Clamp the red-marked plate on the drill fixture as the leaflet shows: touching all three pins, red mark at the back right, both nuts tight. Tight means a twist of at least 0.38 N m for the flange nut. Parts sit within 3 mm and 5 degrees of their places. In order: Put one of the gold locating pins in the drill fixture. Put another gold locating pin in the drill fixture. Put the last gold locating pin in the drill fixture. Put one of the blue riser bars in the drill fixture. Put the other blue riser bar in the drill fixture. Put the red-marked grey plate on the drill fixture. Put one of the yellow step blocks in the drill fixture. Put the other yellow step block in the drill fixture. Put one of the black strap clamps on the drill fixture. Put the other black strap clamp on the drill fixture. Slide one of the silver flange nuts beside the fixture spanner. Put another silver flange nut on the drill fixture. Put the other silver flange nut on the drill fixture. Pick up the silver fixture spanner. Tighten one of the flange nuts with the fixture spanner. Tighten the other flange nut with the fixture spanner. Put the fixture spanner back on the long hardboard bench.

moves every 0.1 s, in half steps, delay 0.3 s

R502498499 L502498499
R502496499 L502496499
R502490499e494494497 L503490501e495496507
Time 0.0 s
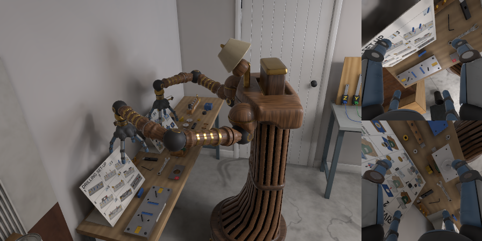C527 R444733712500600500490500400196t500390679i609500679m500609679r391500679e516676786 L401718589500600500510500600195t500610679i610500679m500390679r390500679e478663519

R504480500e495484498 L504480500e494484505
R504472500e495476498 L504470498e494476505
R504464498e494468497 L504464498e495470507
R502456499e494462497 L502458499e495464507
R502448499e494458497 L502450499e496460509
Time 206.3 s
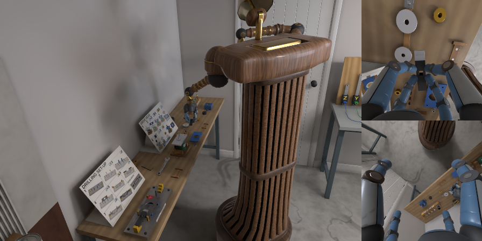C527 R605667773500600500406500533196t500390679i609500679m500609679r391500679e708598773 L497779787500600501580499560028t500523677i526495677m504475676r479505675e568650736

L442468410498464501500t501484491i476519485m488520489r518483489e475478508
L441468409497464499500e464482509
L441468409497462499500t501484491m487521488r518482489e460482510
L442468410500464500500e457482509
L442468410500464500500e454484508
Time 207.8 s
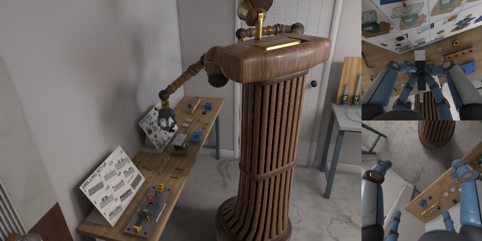C527 R604667773500600500406500533196t500390679i609500679m500609679r391500679e708599772 L448753710500600500481500598028t500523677i526495677m504475676r479504676e531630740

L474498398500464500500t501483490i477519486m483521487e432506486
L483508394498462501500t501483490e429514480
L491516392497464499500t501483490m482521487e434520480
L496520392498464501500t501483490e431524475
L497518394500464500500t501483490
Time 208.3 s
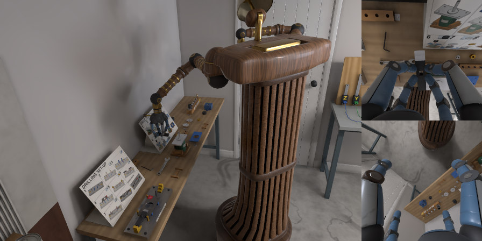C527 R604667774500600500406500533196t500390679i609500679m500609679r391500679e708599772 L438750684500600501448499585028t500523677i526495677m503475676r479504676e510631736

L500518392500464500500t501483490
L498518393500464500500t502483490
L498518391500464500500t502483490
L498518391498464501500t502483490e421526448
L498520393498462501500t502483490e420522442
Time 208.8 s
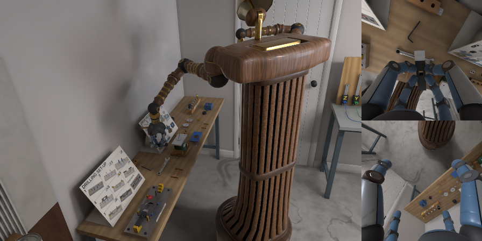C527 R604667773500600500406500533196t500390679i609500679m500609679r391500679e708599772 L437756654500600500421500562028t500523677i526495677m503475676r479504676e489639727

L498520393500462500500t502483490
L498518393500464500500t502483490
L498518393498464501500t502483490
L498518393498464501500t502483490
L500518392500464500500t502483489e434520415
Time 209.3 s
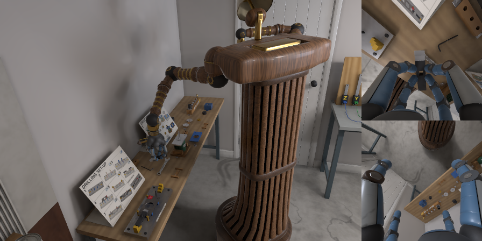C527 R604667773500600500406500533196t500390679i609500679m500609679r391500679e708599772 L436762624500600500405500530028t500523677i526495677m503475676r479504676e466647709

L498518393500464500500t502483489e436514411
L498518393498464501500t502483490
L501518394498464501500t502483490
L499516394498464501500t502483490
L500520405498468501500t502483490e466516412
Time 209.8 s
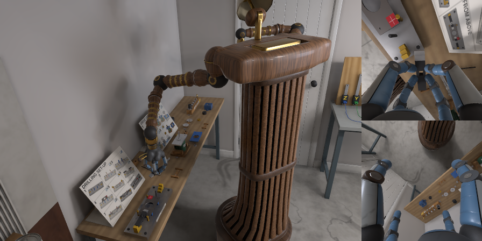C527 R604667773500600500406500533196t500390679i609500679m500609679r391500679e708599772 L436768597500600500400500498028t500523677i526495677m503475676r479504676e451652688

L501522423499474503500t502483490
L501516450499482503500t502483490
L502506478498492501500t502483490
Lt502483490
Lt502483490
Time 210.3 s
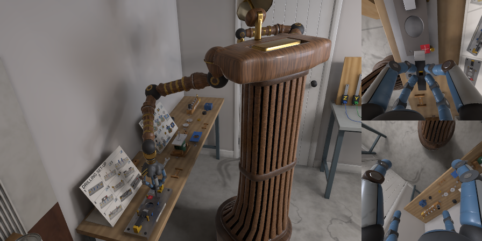C527 R604667773500600500406500533196t500390679i609500679m500609679r391500679e708599773 L436775569500600500406500465028t500523677i526495677m503475676r479504676e439659660

Lt502483490
Lt502483490
Lt502483490
Lt502483490i476519485
Lt502483490
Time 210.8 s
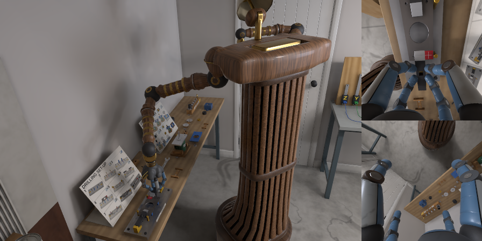C527 R604667773501600500406501533196t500390679i609500679m500609679r391500679e708599773 L435776568500600499407500464028t500523677i526495677m503475676r479504676e439659660

L507494501t502483490
Lt502483490
Lt502483490r519482488
Lt502483490
Lt502483490
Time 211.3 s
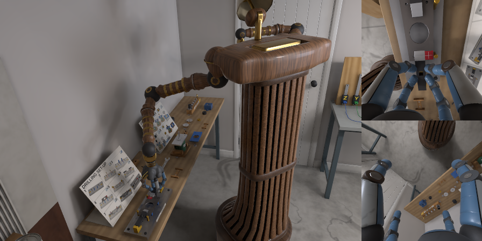C527 R604667773501600500406501533196t500390679i609500679m500609679r391500679e708599773 L436776568500600499407500464028t500523677i526495677m503475676r479504676e439659660

L502498499t502483490
L500498500504500498500t502483490
L500500500505498497500t502483490
L499500498505496497500t502483490
L499500498505498497500t502483490
L497502499t502483490
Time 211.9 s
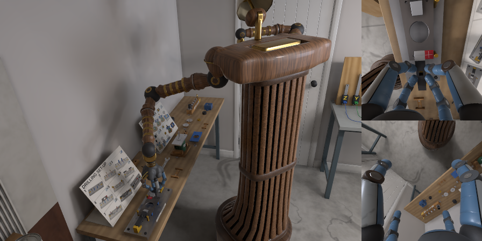C527 R604667773501600500406501533196t500390679i609500679m500609679r391500679e708599773 L436776568501600501407501463028t500523677i526495677m503475676r479504676e439659660

L502506499t502483490
L504506500500498500500t502482490
L503506501t502482490
L502506499t502482489
L504506498t502482489
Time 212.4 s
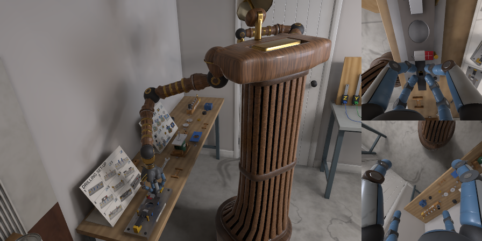C527 R604667773501600500406501533196t500390679i609500679m500609679r391500679e708599773 L435778568503600504408504462028t500523677i526495677m503475676r479504676e438660657

L504506498t502482489
L502506499t502482489
L502506499t502482489
L502506499t502482489
L503506501t502482489
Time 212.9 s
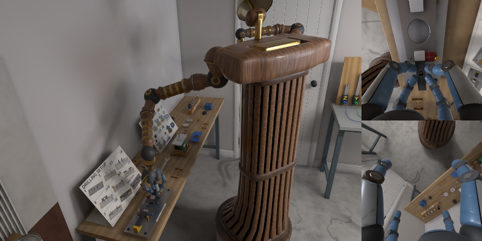C527 R604667773501600500406501533196t500390679i609500679m500609679r391500679e708599773 L435781568503600504408504461028t500523677i526495677m503475676r479504676e439662656

L503506501t502482489
L502502499t502482489
Lt502482489
Lt502482489
Lt502482489
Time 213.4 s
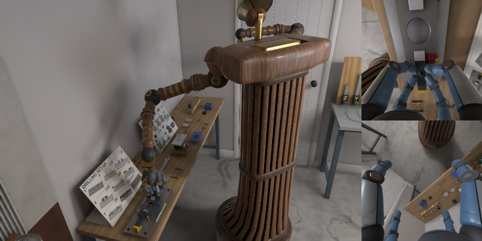C527 R604667773501600500406501533196t500390679i609500679m500609679r391500679e708599773 L435783568503600504408504461028t500522676i526495677m503475676r479504676e439663656

L504500498t502486492i479514489m488519490r516487491
Lt501494497i492504497m496507497r506496497
Lt500501500i501500500m500499500r499500500
Lt500501500
L502500499t500502500i502501500m499498500r498499500
Lt500502500i502502500m499498500r497499500
Lt500504500i504502500m499496500r495498500
Lt500504500i504502500m499496500
Lt500504500m499497500
Lm499501500r499500500
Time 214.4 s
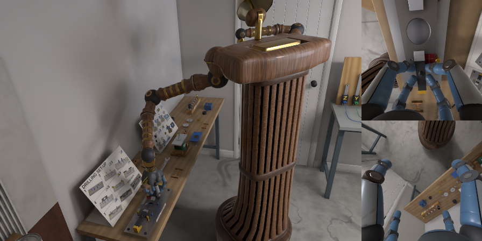C527 R604667773501600500406501533196t500390679i609500679m500609679r391500679e708599773 L435783568503600504408504461034t500526677i529494677m504472677r476505676e439663656

L502498499i501500500m500502500
L502494499t500503501i499500500
L501472502e495478507
L502446508500502500500t500502501i499501500m499499500r498499501e493460522
L501440540500508500500t500502501i501502501m498498501r496498502e504458552
L497450576500514500500t500502501i502503501m498497501r495497502e518460583
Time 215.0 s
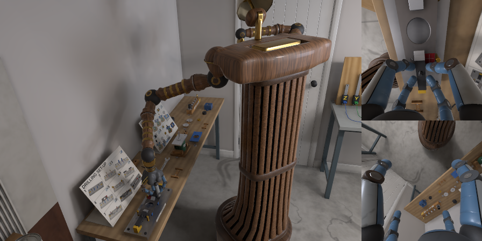C527 R604667773501600500406501533196t500390679i609500679m500609679r391500679e708599773 L435783568503600504408504461039t500529676i532495677m503470677r473504676e439663656

L493466596500518500500t500502502i502503502m498497502r495498502e529468595
L494478602500518500500t500502501m499497501e536472596
L494482602500518500500i501502501m499498501r498499501e541472592
L493482600500520500500t500501500i501501500e546472589
L492482599503520501500e549470585
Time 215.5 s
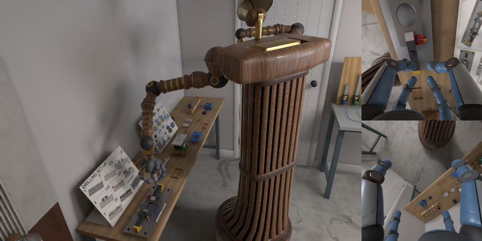C527 R604667773501600500406501533196t500390679i609500679m500609679r391500679e708599773 L433770583502600503404503471045t500533678i533498678m501468678r468501678e442653672

L493482600503520501500e553472581
L493484600500520500500r499500500e557468579
L494484602500518500500
L492482603501518502500
L492482601500520500500
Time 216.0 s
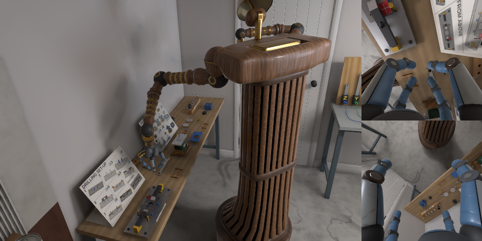C527 R604667773501600500406501533196t500390679i609500679m500609679r391500679e708599773 L431765612501600503401502489048t500534679i534500679m500466679r466500679e455645696

L492482599500520500500
L493482600501520502500e563468553
L498486600501520502500e563468548
L505490601500520500500e566476545
L516496600500520500500
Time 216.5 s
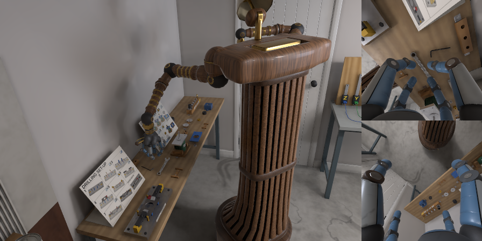C527 R604667773501600500406501533196t500390679i609500679m500609679r391500679e708599772 L428761640501600501400501508048t500534679i534500679m500466679r466500679e472637716

L526500599500520500500
L536504596500520500500
L542508593501518502500e576488533
L544510590501518502500
L544510590502520499500
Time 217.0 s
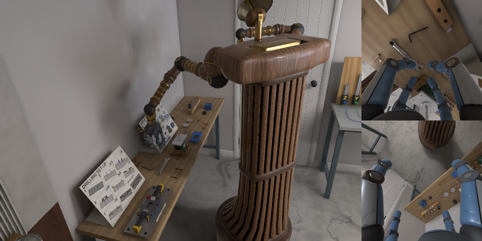C527 R604667773501600500406501533196t500390679i609500679m500609679r391500679e708599772 L432759672501600501404501529048t500534679i534500679m500466679r466500679e496630731

L545512592500520500500
L542510593500520500500e573496519
L543510592500520500500e566494515
L542510591500518500500e562494511
L544512590500518500500e561500509
